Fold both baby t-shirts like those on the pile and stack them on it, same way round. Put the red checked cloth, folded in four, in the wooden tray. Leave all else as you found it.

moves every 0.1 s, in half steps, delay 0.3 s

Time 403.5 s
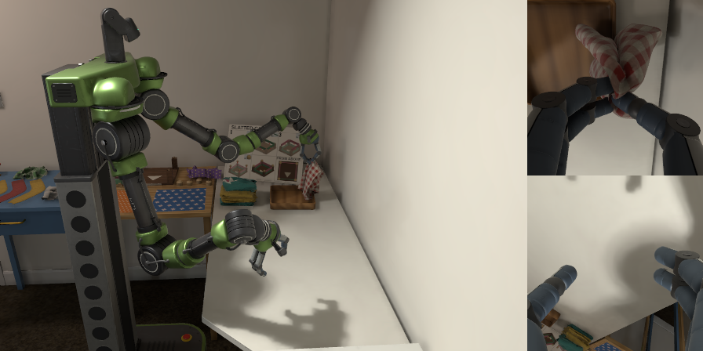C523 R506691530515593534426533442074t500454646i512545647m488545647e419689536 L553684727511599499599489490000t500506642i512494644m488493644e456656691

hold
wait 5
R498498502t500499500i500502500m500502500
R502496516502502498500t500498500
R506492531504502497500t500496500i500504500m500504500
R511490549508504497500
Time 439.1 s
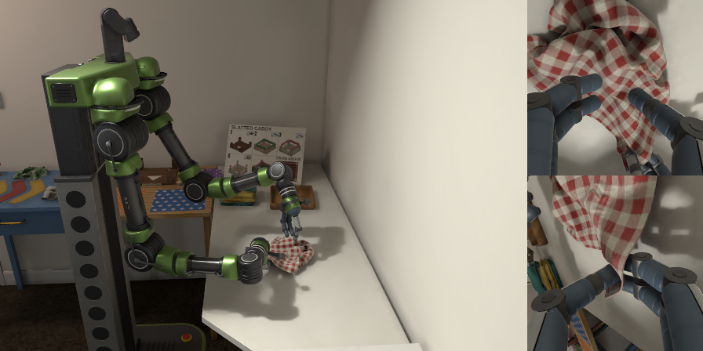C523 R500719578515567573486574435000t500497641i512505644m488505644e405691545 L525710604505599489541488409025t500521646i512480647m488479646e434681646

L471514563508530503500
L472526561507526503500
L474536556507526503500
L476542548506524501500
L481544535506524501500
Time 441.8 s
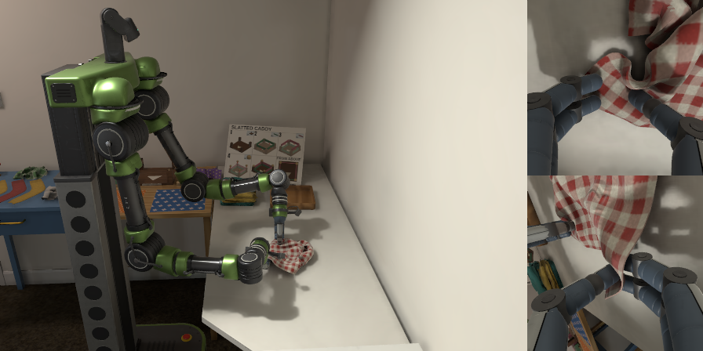C523 R500718578515567573486574435000t500497641i512505644m488505644e405691545 L514729627500600498500498400025t500521646i512480647m488479646e429684654

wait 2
L498502500
L498504500
L498506500
L498508500
hold
L498506500500500500500m500500501
hold
Lt500498500i500501501m500502501
Lt500494498i500503499m500503499
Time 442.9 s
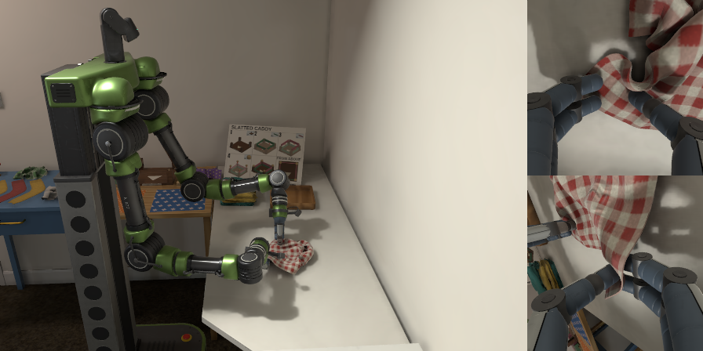C523 R500718578515567573486574435000t500497641i512505644m488505644e405691545 L514730627500600498500498400025t500521645i512480646m488480646e429684654

Lt500489496i500507498m500506498
L498504500t500487495i500509497m500508497
Lt500490496i500508498m500507498
L498502500t500492497i500507498m500507498
L498502500t500496500i500504500m500504500
L498504500t500500502i500501501m500501501
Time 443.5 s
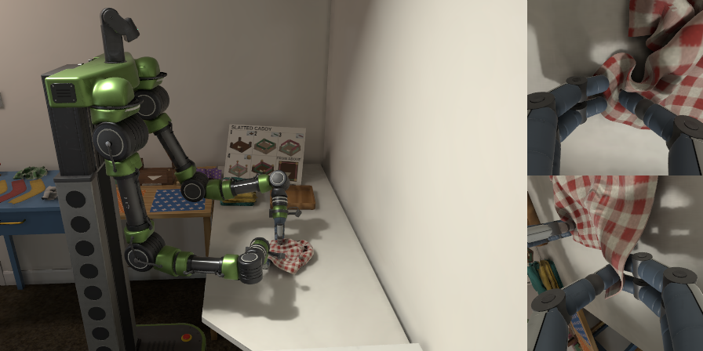C523 R500719578515567573486574435000t500497641i512505644m488505644e405691545 L514730627500600498500498400006t500510642i512487644m488487644e429684654

L498504500t500504503i500498502m500498502
L498506500
Lt500504502i500497502m500497502
Lt500504502
Li500496502m500496502
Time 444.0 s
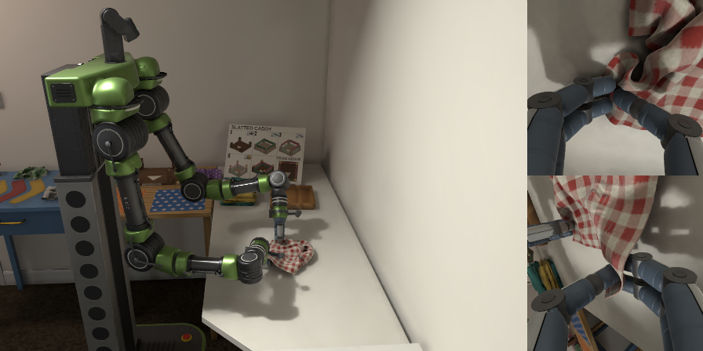C523 R500718578515567573486574435000t500497641i512505644m488505644e405691545 L514730627500600498500498400000t500507642i512492644m488491643e429684654

Lt500505502m500496502
L496506501i500495503m500495503
Lt500507503i500495503
L496506501t500504503i500497503m500498503
L496506503t500498500i500500501m500500501
L496506503t500490496i500506498m500505498
Lt500487495i500509497m500508497
Lt500490495
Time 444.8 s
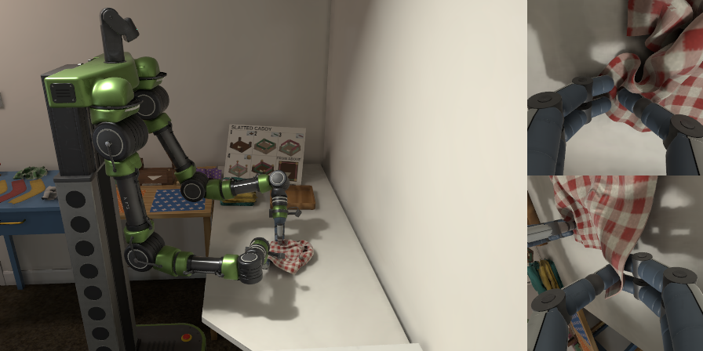C523 R500718578515567573486574435000t500497641i512505644m488505644e405691545 L514730627500600498500498400005t500512644i512490645m488490645e429684654

Lt500493497i500505498m500506498
Lt500490495i500507497m500509497
Lt500483490i500513493m500515493
L498504500t500481488i500515492m500517492
L498506500
Lt500483490
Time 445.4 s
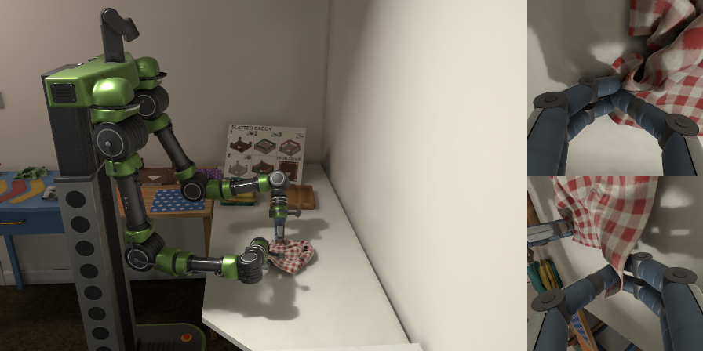C523 R500718578515567573486574435000t500497641i512505644m488505644e405691545 L514730627500600498500498400000t500504642i512496644m488493644e429684654

hold
hold
L498504500i500514493
L498506500
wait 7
L498498500500498500500
L496494501498498500500
L496490503498496500500
L494484503496494499500m500514493
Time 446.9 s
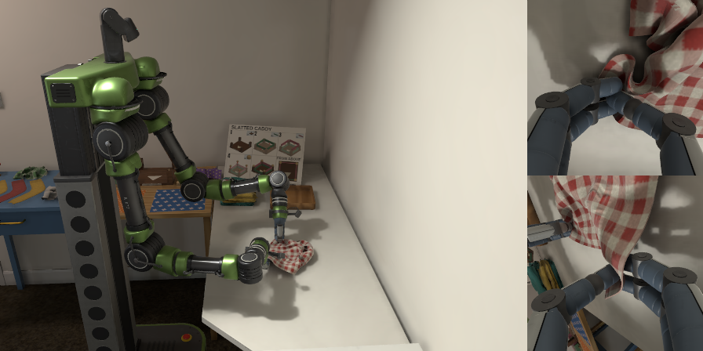C523 R500718578515567573486574435000t500497641i512505644m488505644e405691545 L514731627500600498500498400000t500501640i512498643m488497643e429684654

L495480505496494499500
L495478505496494499500
L497480505
L496482503498496500500
hold
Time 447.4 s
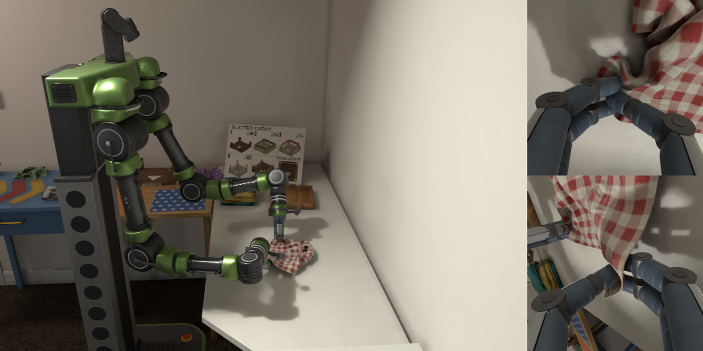C523 R500718578515567573486574435000t500497641i512505644m488505644e405691545 L513728627500600496503496400000t500500640i512498643m488497643e427684654

hold
hold
L498498502
hold
hold
R498494502500502500500 L497488505496496499500
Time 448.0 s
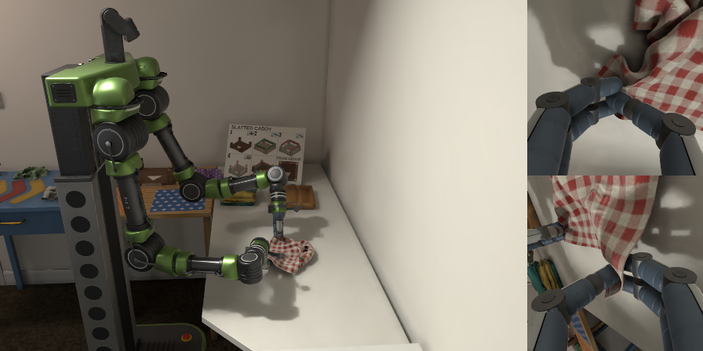C523 R500718578515567573486574435000t500497641i512505644m488505644e405691545 L513726628500600495505495400000t500500640i512498643m488497643e427684655

R498488502502502500500 L495476509492492499500
R501482504 L494466513490488499500
R501476504502504498500 L492462513490486499500
R501474506 L492458513490486499500
R501470506 L492456513490488497500
R501468506502502500500 L490452514490488497500
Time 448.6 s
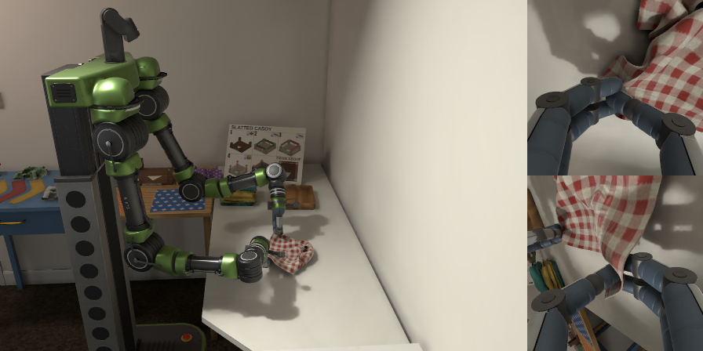C523 R500717578516566573485575435000t500497641i512505644m488505644e404691545 L513722629501600491509491401000t500500640i512498643m488497643e426685655

R501464504502504500500 L490452514488488498500
R501460504 L488448514488486498500
R501456506502504500500 L486446512485484496500
R503450508504504499500 L484442512485484496500
R503444508504506499500 L484438512483482494500
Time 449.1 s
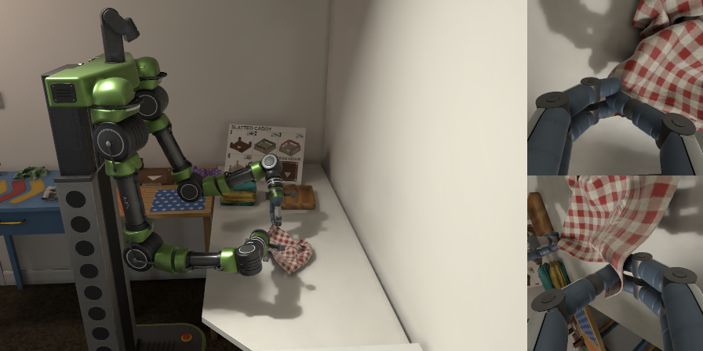C523 R501711579518566573484575436000t500497641i512505644m488505644e404691546 L511713632504599484518483403000t500500640i512498643m488497643e424686657

R503438508504506499500 L482434513483482494500
R501434508504506497500 L482432513483482494500
R501432508504504497500 L482432513483484494500
R501430510504504497500 L481432511483484494500
R503432508504504499500 L481432511483484496500
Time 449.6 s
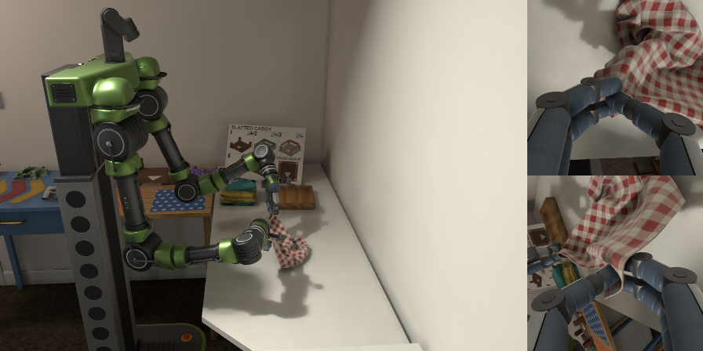C523 R502700581521564574482577438000t500497641i512505644m488505644e403691546 L509701634509596474529472408000t500500640i512498643m488497643e420687659

R501434508504506499500 L483434508483484496500i500514493
R501438506504504499500 L485438508487486496500t500508506i500496504m500496504
R501454504504504499500 L491456505492490497500t500506506i500498504m500498504
L494474503t500504505m500499503
L498490500498498498500t500496498i500505498m500505498
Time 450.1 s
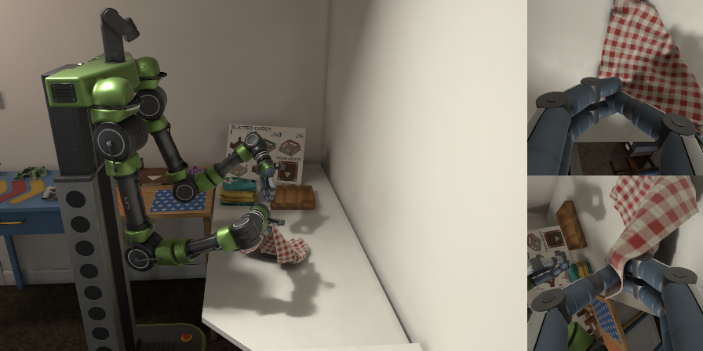C523 R503687582524562574481578441000t500497641i512505644m488505644e405691546 L505687636516592464538461416000t500500640i512498643m488497643e417688661

L498496500t500485492i500513494m500513494
Lt500493497i500506497m500507497
Lt500498499i500503499m500503499
Lt500500501i500501500m500501500
hold
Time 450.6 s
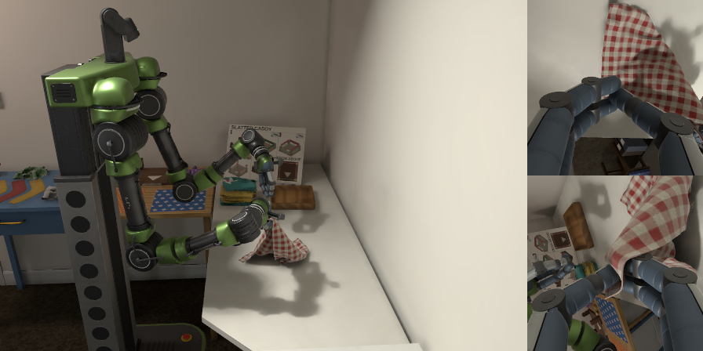C523 R503682583525561575481579442000t500497641i512505644m488505644e406691545 L505683636519591462540458419000t500503644i512497646m488497646e416688661

Lt500499500
Lt500499500i500501500m500501500
hold
hold
Lt500499500i500501499
Lt500501500m500501499
Lt500501500
Lt500500499
Lt500499499m500502499
Lt500498499i500502499
hold
Lm500502499
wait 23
R497504494500498500500 L492504487502500502500
R498510488500496500500 L486512472507500503500t500502501i500499500m500499500
R497516482498494500500 L479520454511500505500t500507501i500493500m500493500
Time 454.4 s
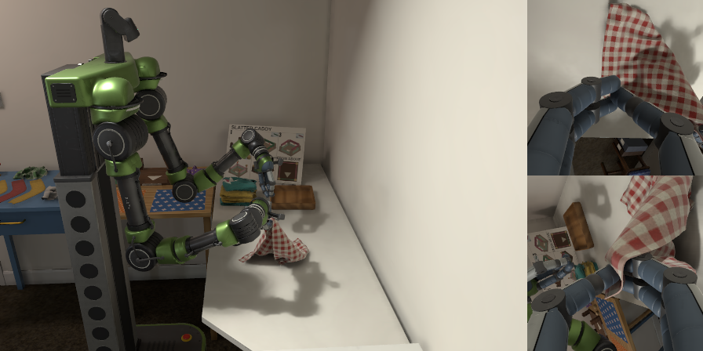C523 R503682583525561575481579442000t500497641i512505644m488505644e406691545 L505683636519591462540458419000t500504644i512496646m488496646e416688661

R499520478498494500500 L474526443513500506500t500506501i500495500m500495500
R498524474498494500500 L470532434515498508500t500510500i500490500m500490500
R498526472498492500500 L468540430517498508500t500504500i500496500m500496500
R498530470498492500500 L465546424517498508500t500509500i500491500m500491500
R500530470498490500500 L463550422520500509500t500504500i500496500m500496500
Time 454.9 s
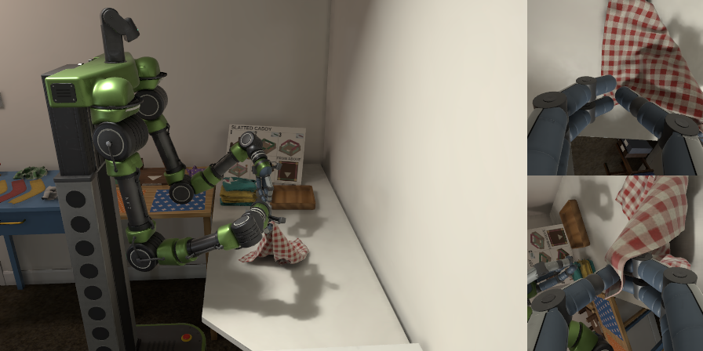C523 R503685580523562575482579441000t500497641i512505644m488505644e407691545 L502687629516593467541464416001t500510645i512492646m488492646e414689659

R499532468498490500500 L462554420520500509500t500509500i500491500m500491500
R499532468498490500500 L462558420520500511500t500504500i500496500m500496500
R497534468498490500500 L463562422520498511500t500508500i500491500m500492500
R497532468498490500500 L465562426520498509500t500504500i500496500m500496500
R498530470496490501500 L466560432521498509500t500505500i500494500m500494500
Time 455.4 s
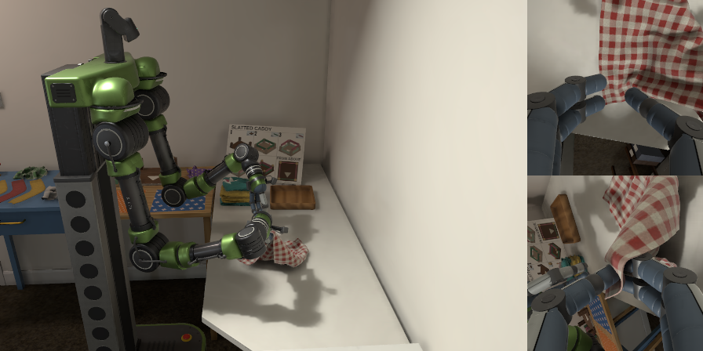C523 R503691574518562576486578439000t500497641i512505644m488505644e409691544 L495697614510598480544478413021t500520645i512482646m488482646e409690654

R498528470496492501500 L469560436521500509500t500503500
R498528472498492500500 L472558443522500511500
R498526474498492500500 L475556451520500509500
R499522478 L478550459518500510500
R499518482498494500500 L481542468513500506500
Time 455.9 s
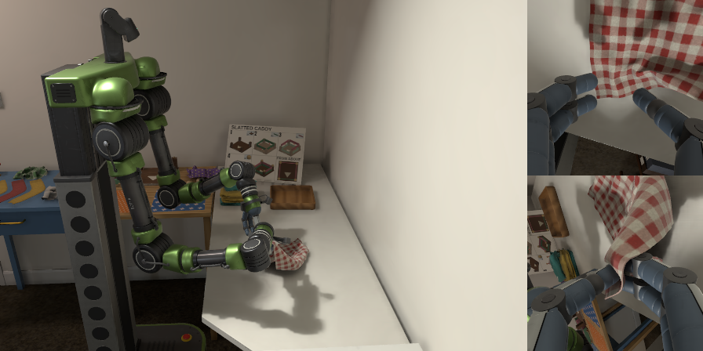C523 R503698567513564576490577437000t500497641i512505644m488505644e413690542 L488709600503600495546495411035t500526645i512475646m488475646e407690651

R498512488 L487526480509500505500
hold
hold
L498500500
hold
